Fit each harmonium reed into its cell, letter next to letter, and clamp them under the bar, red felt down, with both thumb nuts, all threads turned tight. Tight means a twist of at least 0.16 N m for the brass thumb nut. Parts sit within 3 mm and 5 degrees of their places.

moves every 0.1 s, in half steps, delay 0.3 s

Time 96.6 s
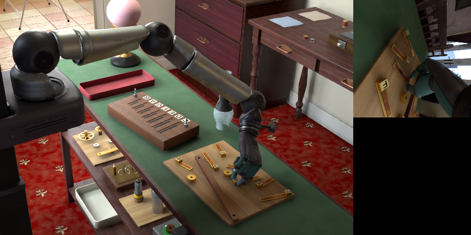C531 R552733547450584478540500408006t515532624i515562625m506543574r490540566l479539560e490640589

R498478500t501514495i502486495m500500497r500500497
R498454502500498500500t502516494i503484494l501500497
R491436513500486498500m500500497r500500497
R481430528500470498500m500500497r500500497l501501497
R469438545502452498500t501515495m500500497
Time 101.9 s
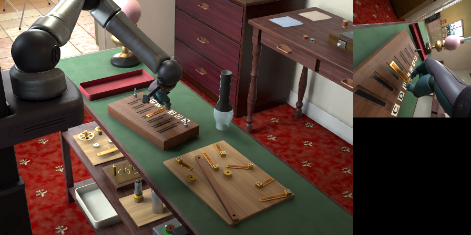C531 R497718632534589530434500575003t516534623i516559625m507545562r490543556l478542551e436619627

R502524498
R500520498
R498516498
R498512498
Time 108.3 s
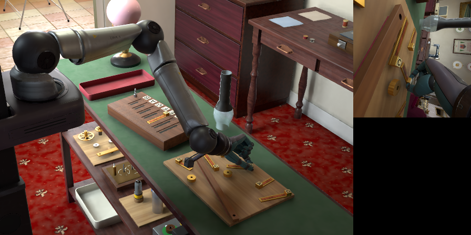C531 R564733567574567492511500599004t515533625i516561626m506543574r490540566l479539559e484642598

R496454502t502517494i503484494l501501497
R480430518500494500500t502518494i503483494m500500497r500500497l501501497
R460418538502488500500t501517494i502482493m500500497r500500497
R436424560502480502500m500500497l500500498
R420436574500474502500m500500497r500500497l500500498e442452556
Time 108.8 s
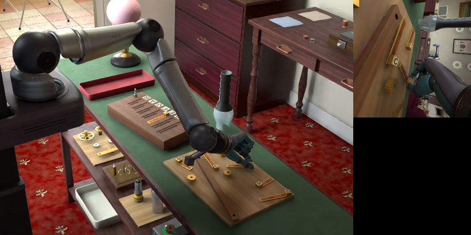C531 R564730567574567492511500599002t515535624i517560626m507543572r490540563l479539557e483640599

R409452585500470504500
R404462591500468504500t502517494m500500497r500501497l500501498
R402470592500468504500
R402476594500466504500m500500497l500501498e427474549
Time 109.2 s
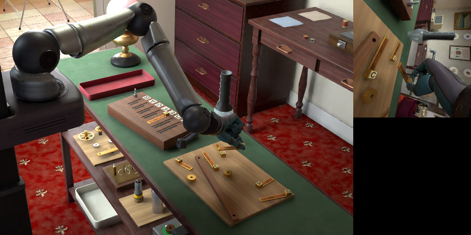C531 R555717576574567499501500600002t515535624i516560625m507544568r490540560l479540554e477630606

R402484594499466506500m500500497r499501498e425476547
R402486594499466506500e423478542
R402490594500468504500e420480538
R402494594500468504500m500501499r500502499l500501500e416484536
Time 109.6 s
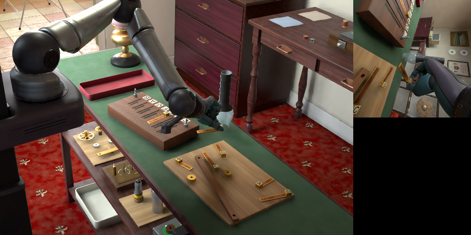C531 R538712592571569512482501598002t515535624i516560625m507544565r490541558l478541552e465624615

R402498594500466504500
R402500594500466504500
R404506593500466504500
R404512593498468504500e422492518
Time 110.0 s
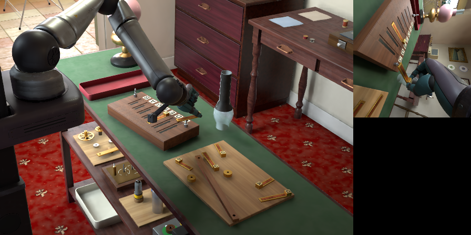C531 R521710609566571525464501593002t515535624i516560625m507544563r490542556l478541551e451620622

R409518587498470504500e428500515
R417524580498472504500e434506513
R435532562500478502500
R456534542500484502500
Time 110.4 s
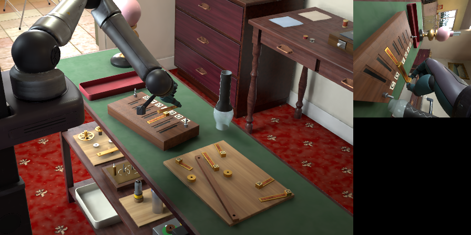C531 R502712628557573538444500583003t515535624i516560625m507545563r490543556l478542551e433617627

R478526520
hold
R496504500
hold
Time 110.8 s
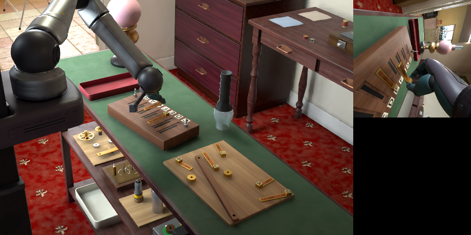C531 R492716638551574544435500576003t515535624i516560625m507545563r490543556l478542551e428619628

hold
R501506494502498504500
R503516492505498511500
R503522492
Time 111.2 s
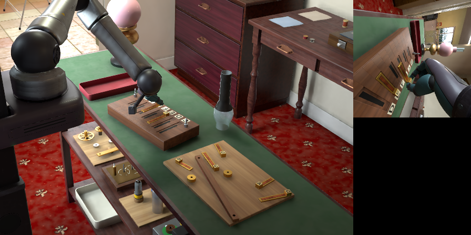C531 R491718639551574545434500575003t515535624i516560625m507545563r490543556l478542551e427620628

R502524496
R498522496
R498518498500498500500
R500512498
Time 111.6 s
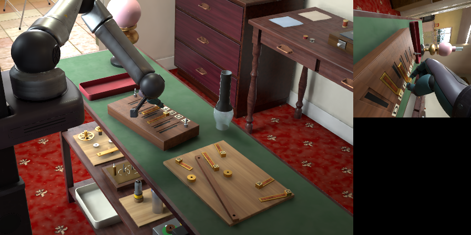C531 R491721639547575546433496574003t515535624i516560625m507545563r490543556l478542551e431622628

R500508498
hold
hold
R500500498
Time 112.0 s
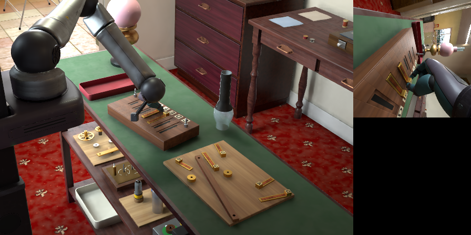C531 R491724639546575547432496574003t515535624i516560625m507545563r490543556l478542551e433625628

hold
hold
hold
hold
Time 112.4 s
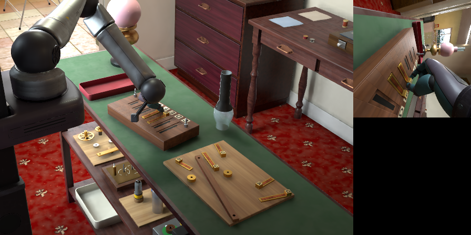C531 R491725639546575547432496574003t515534624i516560625m507545563r490543556l478542551e433625628

hold
R500498496
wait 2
R500500496t501508497i501491497
Rt499500500i500499500
Rt500498500i500502500
R500496498t500496500i499504500
R500478498t501496500i500504500
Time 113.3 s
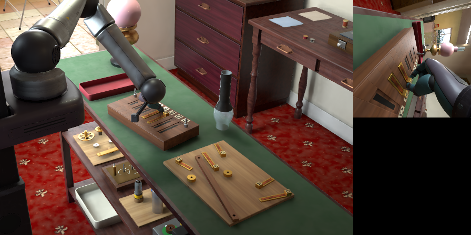C531 R491725639546575547432496574003t515534624i516560625m507545563r490543556l478542551e433626628

R502458496500504502500i500503500e486468501
R512448485495516506500t500498500i500501500m500499504r500498504l501498502e486458497
R525452472491530511500l500499503
R538464460486544517500t500499500m500499508r500498507l501498505
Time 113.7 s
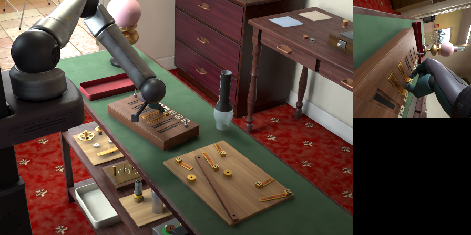C531 R491723639546575547432496574009t515530624i515565626m507545563r490543556l478542551e432623628

R547472455486552523500m500500504r500500504l500499503
R551480449487556525500r500500504l501498504
R554486447489558527500m500500502r500500502e521460488
R554488447491558527500r500500502l501499503
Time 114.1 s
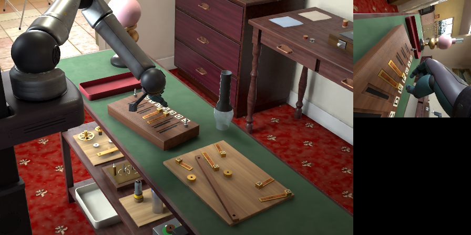C531 R495717635548580537444496583010t515529624i515565626m507543567r490541560l478541554e431617627

R554492445491558527500r500500502
R556492445495558528500m499500502
R556494445497560530500m499500502r500499501
R558496446501560530500m500500502r500499501
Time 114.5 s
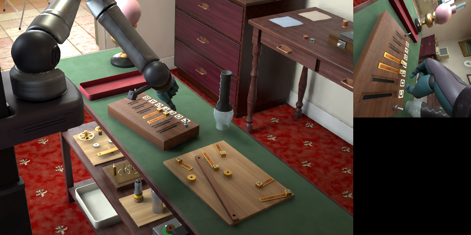C531 R504715626543589515475496597010t515529624i515565626m507543571r490541564l479539558e436610625

R556498445503558528500m500501502e555482473
R556500443505558529500e555486473
R556500443507558527500e559492470
R556502441511558527500e564492466
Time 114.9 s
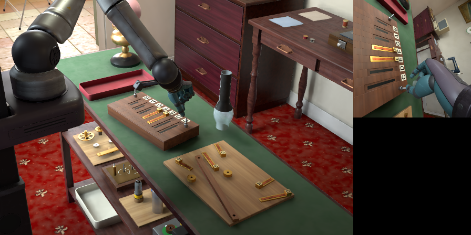C531 R514714615527596499514497599010t515529624i515565626m506543573r490540566l479539559e447603619

R556504439513558526500e566494463
R556506439515558526500e566500461
R556508439518558524500
R554510439520558522500
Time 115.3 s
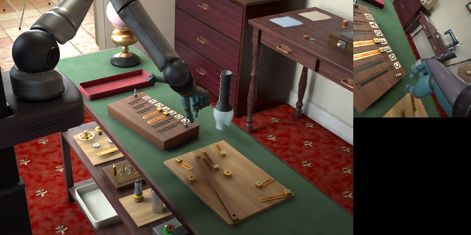C531 R523715606510599497547498588011t515529624i515565626m506544574r490540566l479539559e457602614

R555512437522558520500
R553516437522558516500
R552520439523558514500
R546524444523552512500e552524459
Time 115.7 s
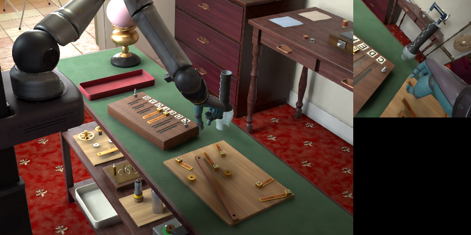C531 R531716597497600505571499570011t515529624i515565626m506544574r490540566l479539559e466602609

R541528450521546510500
R530534461517536508500
R521534472512526503500
R510526483
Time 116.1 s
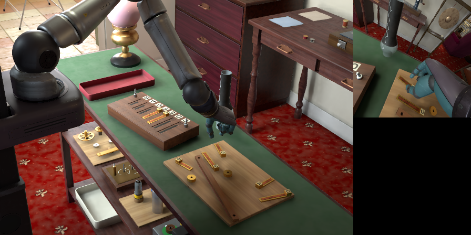C531 R540719588491598520591500542011t515529624i515565626m506544574r490540566l479539559e477604600

R505512492502506500500
hold
hold
hold
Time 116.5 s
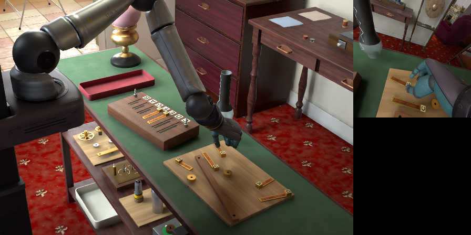C531 R545725583492595529597500526011t515529624i515565626m506544574r490540566l479539559e482609596

R496512498502502498500
R494524497
R494532497
R496530498
R498524498
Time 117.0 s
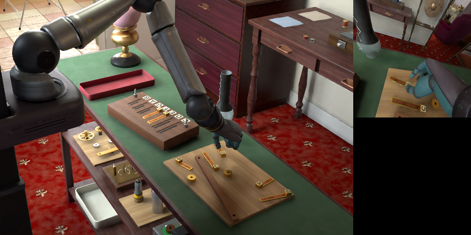C531 R545726583492595530597500525011t515529624i515565626m506544574r490540566l479539559e483610596

R500516498
hold
hold
hold
